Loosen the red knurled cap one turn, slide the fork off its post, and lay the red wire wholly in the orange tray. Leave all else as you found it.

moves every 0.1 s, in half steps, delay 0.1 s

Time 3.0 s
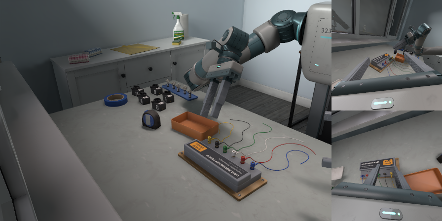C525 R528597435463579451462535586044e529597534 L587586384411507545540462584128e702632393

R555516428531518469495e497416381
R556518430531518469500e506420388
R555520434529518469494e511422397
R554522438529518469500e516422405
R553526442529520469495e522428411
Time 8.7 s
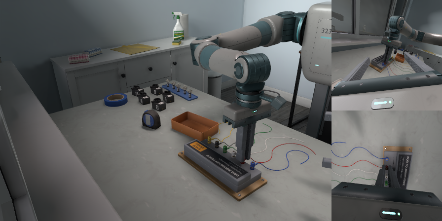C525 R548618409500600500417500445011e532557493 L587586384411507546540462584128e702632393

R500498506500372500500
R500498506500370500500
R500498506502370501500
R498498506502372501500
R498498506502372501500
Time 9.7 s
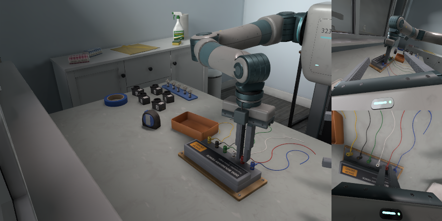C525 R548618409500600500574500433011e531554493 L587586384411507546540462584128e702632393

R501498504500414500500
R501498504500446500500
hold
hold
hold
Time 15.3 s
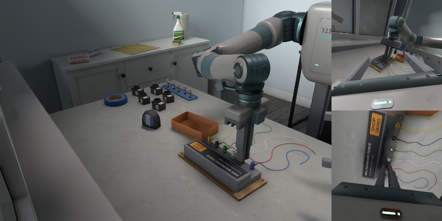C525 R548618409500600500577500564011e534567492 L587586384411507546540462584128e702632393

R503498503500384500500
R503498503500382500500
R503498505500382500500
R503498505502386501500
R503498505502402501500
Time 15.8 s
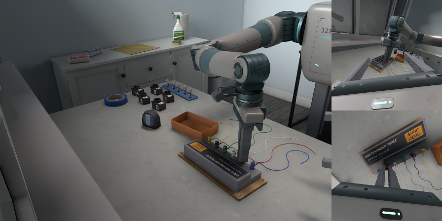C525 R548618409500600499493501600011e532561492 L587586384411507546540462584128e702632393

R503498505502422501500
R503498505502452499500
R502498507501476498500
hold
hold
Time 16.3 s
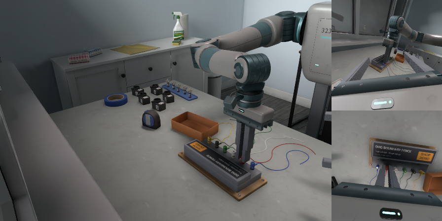C525 R548618409499600499444500583011e532560492 L587586384411507546540462584128e702632393

hold
R501498504500500500500
hold
hold
hold
R501498502500500500500
hold
hold
hold
R501498502500500500500
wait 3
R501498502500500500510
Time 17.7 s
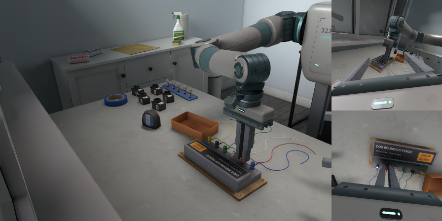C525 R548618409499600499442500581011e532560492 L587586384411507546540462584128e702632393

R501498502500500500509
hold
R499498502
hold
R502498507497502503500
R509500511496502507500
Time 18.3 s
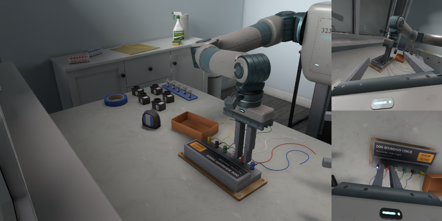C525 R548618409499600499442500581020e532560492 L587586384411507546540462584128e702632393

R514502516489502518500
R518506517483502524500
R519510515479500532500
R515512512477500533500
R512510509480500528500
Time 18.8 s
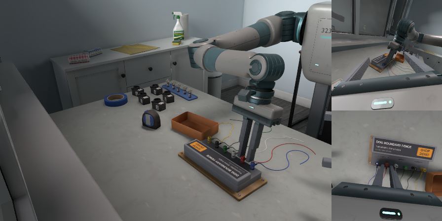C525 R551619411483598489443500582020e530561497 L587586384411507546540462584128e702632393

R509508506486500521500
hold
R501502502496500505500
hold
R501500502500500500480
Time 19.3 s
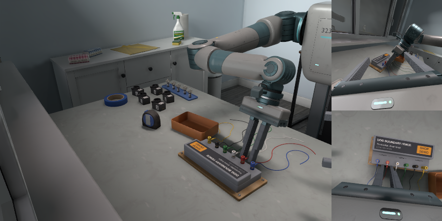C525 R552621412472594481443500582020e529562498 L587586384411507546540462584128e702632393

R501498502500500500500
hold
hold
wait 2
R503498505
R506498508
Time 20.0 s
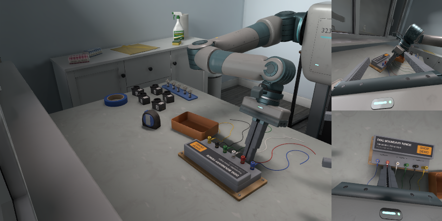C525 R553621412472594481443500582003e529562498 L587586384411507546540462584128e702632393

R509498511
R513498512
R515498512
R514498510
R510498509
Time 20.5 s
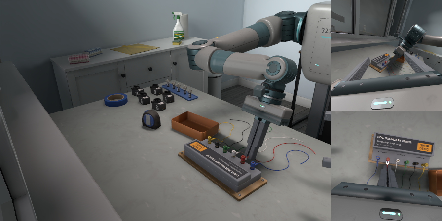C525 R555621414472594480443500582003e529563499 L587586384411507546540462584128e702632393

hold
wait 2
R501496502
R503492503
R506482508500498500500
R511472511500496500500
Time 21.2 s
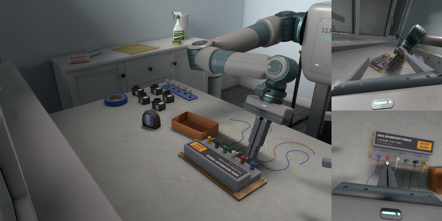C525 R556621415472594481443500582003e529563499 L587586384411507546540462584128e702632393

R514458516502494501500
R519446522504490501500
R522432525506488502500
R527420530506484502500e493426502
R530406533507482504500e495404503 Le498500499
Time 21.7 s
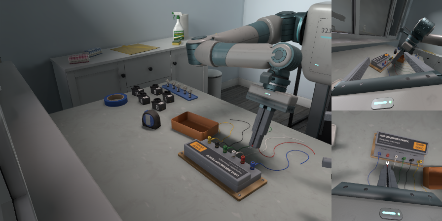C525 R559612418472594480438498579003e528557499 L587586384411507546540462584128e702632393

R531396538507478504500e496394507
R531392539509472505500e501382513
R528390541513464506500e504388516
R524388540515458506500e507394519
R520390541515456506500e512392526
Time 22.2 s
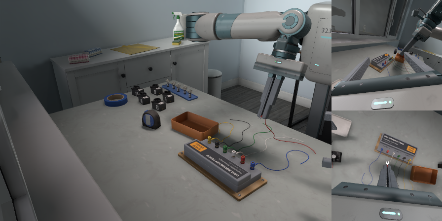C525 R565590425472594480425492566003e528534501 L587586384411507546540462584128e702632393

R514390539515454506500e509398536
R508394539514454508500
R499396541514454508500e507428541
R489400541514456508500e509422552
R478404542512456508500e507430560
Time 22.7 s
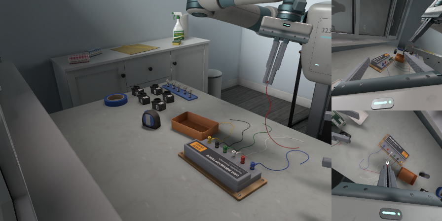C525 R568569432473594481409482539003e529514508 L587586384411507546540462584128e702632393

R469408544513454506500e505438566
R455420544514454508500e501450571
R443428542514454508500e498466570
R431442541514454508500e490488566
R422454541512454508500e488496567
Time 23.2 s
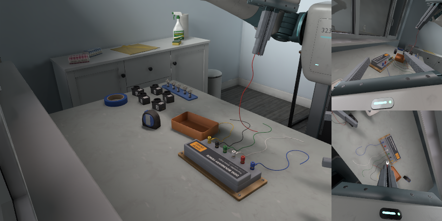C525 R560548442474595482403474500003e530500523 L587586384411507546540462584128e702632393

R414470541512456508500e489498570
R410480540512456509500e487506565
R414490535512458509500e484520552
R419498530511460507500e483528541
R429506524511466507500
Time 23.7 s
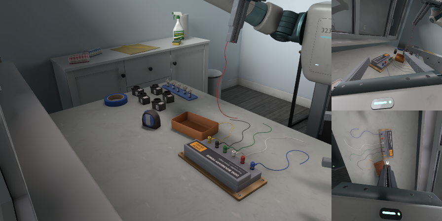C525 R542542450475595482411470466003e527501537 L587586385411507546540462584128e702631393

R438508521509470506500
R452508516507478506500
R463506513503486503500
R477504508502492501500
R486502505
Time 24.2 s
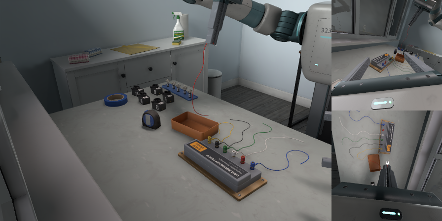C525 R529543454475595483421470446003e525506543 L587586385411507546540462584128e702632393

R495500503499498502500
hold
hold
hold
hold
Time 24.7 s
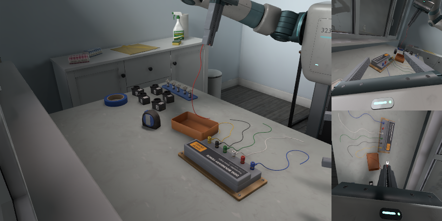C525 R527544454475595482422469445003e524507544 L587586384411507546540462584128e702632393

hold
R504498501
hold
hold
hold
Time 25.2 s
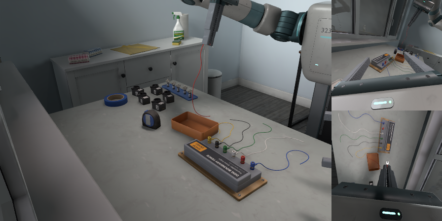C525 R527544454475595482422469445003e524507544 L587586384411507546540462584128e702632393

R502498501
hold
hold
hold
hold
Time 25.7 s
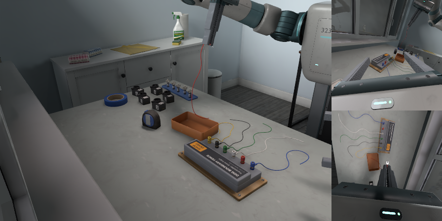C525 R527544454475595482422469445003e524507544 L587586384411507546540462584128e702632393

hold
hold
hold
hold
hold
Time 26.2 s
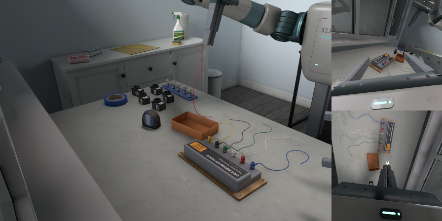C525 R527544454475595482422469445003e524507544 L587586384411507546540462584128e702632393

hold
hold
hold
hold
hold
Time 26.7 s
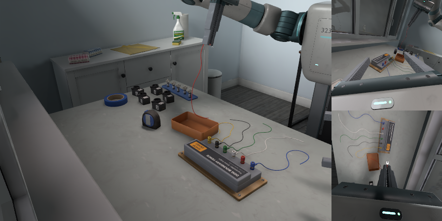C525 R527544454475595482422469445003e524507544 L587586384411507546540462584128e702632393

hold
hold
hold
hold
hold
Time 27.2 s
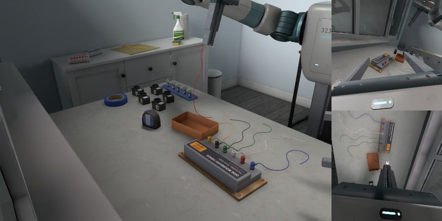C525 R527544454475595482422469445003e524507544 L587586384411507546540462584128e702632393

hold
hold
hold
hold
hold
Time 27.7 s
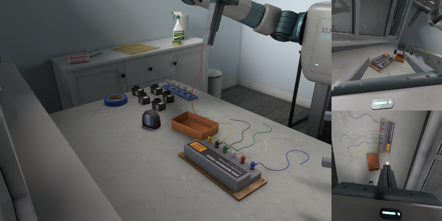C525 R527544454475595482422469445003e524507544 L587586384411507546540462584128e702632393

hold
hold
hold
hold
hold
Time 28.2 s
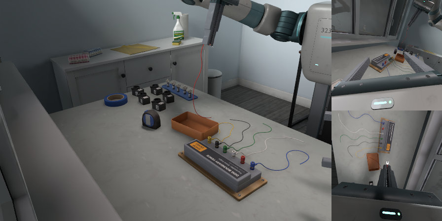C525 R527544454475595482422469445003e524507544 L587586384411507546540462584128e702632393

hold
hold
hold
hold
hold
